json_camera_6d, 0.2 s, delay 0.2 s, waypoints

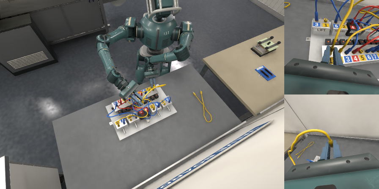R -2 42 813, 74 67 3, -61 69 -39, 11. L 91 -68 1179, 17 98 8, -98 18 -12, 11. Base. Camera 1955, 1 -50 -87
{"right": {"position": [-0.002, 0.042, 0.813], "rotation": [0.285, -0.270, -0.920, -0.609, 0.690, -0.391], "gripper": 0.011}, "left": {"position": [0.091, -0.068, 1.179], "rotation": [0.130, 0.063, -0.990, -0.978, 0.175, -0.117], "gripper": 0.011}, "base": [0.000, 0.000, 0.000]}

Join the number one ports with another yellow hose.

{"right": {"position": [-0.001, 0.041, 0.814], "rotation": [0.279, -0.268, -0.922, -0.620, 0.683, -0.386], "gripper": 0.000}, "left": {"position": [0.090, -0.057, 1.198], "rotation": [0.139, 0.081, -0.987, -0.978, 0.171, -0.123], "gripper": 0.000}, "base": [0.000, 0.000, -0.001]}
